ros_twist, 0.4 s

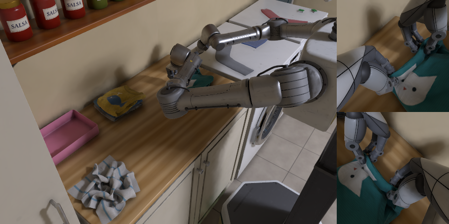R 683 -75 38, -22 7 -97, 90 39 -17, 2, tips 18 46 132, 25 65 135, 6 64 135, -11 60 132. L 681 36 38, -21 -11 -97, -94 29 17, 0, tips 19 -50 131, 21 -66 136, 6 -63 135, -11 -59 131. Base. Camera -101 976 915, 50 -55 -67, -74 -67 0

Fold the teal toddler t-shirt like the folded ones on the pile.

right_twist: {linear: {x: -0.003, y: -0.002, z: 0.042}, angular: {x: -0.03, y: 0.07, z: 0.00}}
right_gripper: {position: 0.000}
right_thumb: {thumb_x: 0.004, thumb_y: 0.025, thumb_z: -0.015}
right_index: {index_x: -0.002, index_y: -0.016, index_z: -0.008}
right_middle: {middle_x: 0.000, middle_y: -0.008, middle_z: -0.004}
right_ring: {ring_x: 0.000, ring_y: -0.003, ring_z: -0.002}
left_twist: {linear: {x: -0.003, y: -0.002, z: 0.042}, angular: {x: 0.04, y: 0.07, z: 0.00}}
left_gripper: {position: 0.000}
left_thumb: {thumb_x: 0.000, thumb_y: -0.003, thumb_z: 0.000}
left_index: {index_x: 0.000, index_y: 0.000, index_z: 0.000}
left_middle: {middle_x: 0.001, middle_y: 0.002, middle_z: -0.001}
left_ring: {ring_x: 0.000, ring_y: 0.004, ring_z: 0.001}
cmd_vel: {linear: {x: 0.000, y: 0.000}, angular: {z: 0.000}}
